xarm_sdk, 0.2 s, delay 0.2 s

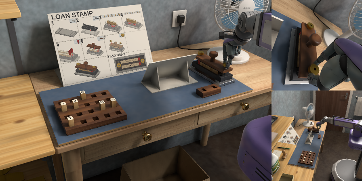R 632 -178 100, -1 0 -100, 93 -36 0, 4, tips 15 29 122, 15 64 122, 7 33 70, -7 29 65, -17 31 57. Base. Camera -188 558 566, 80 -33 -50, -38 -93 1
arm.set_servo_cartesian([632.3, -178.3, 99.6, -179.8, 0.3, 68.8])
arm.set_gripper_position(40)
arm.move_thumb(15.2, 29.0, 121.9)
arm.move_index(15.5, 64.0, 122.5)
arm.move_middle(6.6, 32.8, 70.1)
arm.move_ring(-7.5, 28.8, 64.6)
arm.move_little(-16.6, 31.2, 56.7)
base.move(0.0, 0.0, 0.0)

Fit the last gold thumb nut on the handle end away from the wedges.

arm.set_servo_cartesian([631.7, -178.1, 94.6, -179.8, 0.3, 68.7])
arm.set_gripper_position(0)
arm.move_thumb(16.5, 41.1, 118.0)
arm.move_index(17.9, 51.1, 119.5)
arm.move_middle(6.6, 32.3, 70.3)
arm.move_ring(-7.7, 29.0, 63.3)
arm.move_little(-15.8, 30.8, 58.2)
